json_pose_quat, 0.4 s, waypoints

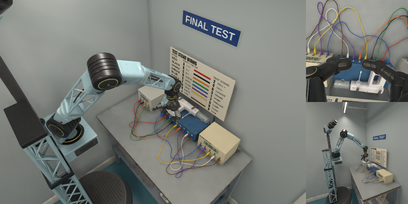R 617 -264 305, 0 1 -100, -9 100 1, 20, tips 0 -23 158, 30 125 157, 0 20 160, -30 124 157. Camera -34 -911 1326, 45 56 -69, 76 -65 -4
{"arm": {"position": [0.617, -0.264, 0.305], "rotation": [0.001, 0.044, -0.999, -0.003], "gripper": 0.020, "thumb": [0.000, -0.023, 0.158], "index": [0.030, 0.125, 0.157], "middle": [0.000, 0.020, 0.160], "ring": [-0.030, 0.124, 0.157]}}

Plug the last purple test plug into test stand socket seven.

{"done": true}
